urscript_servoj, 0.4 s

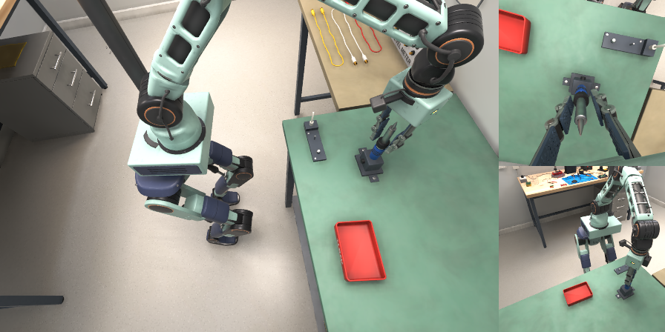R joints -7 34 -22 80 13 69 129, 583 -79 135, -1 0 -100, -55 83 0, 37. Torso joints 307. Base. Camera 313 -434 696, -11 46 -88, 99 2 -11
servoj([-0.1151, 0.6008, -0.3912, 1.3880, 0.2296, 1.2027, 2.2588])
rq_move(187)
set_torso([0.307])
set_base([0.000, 0.000, 0.0000])

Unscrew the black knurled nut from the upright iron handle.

servoj([-0.1876, 0.6151, -0.5025, 1.3938, 0.2948, 1.2086, 2.7285])
rq_move(227)
set_base([0.000, 0.000, 0.0001])
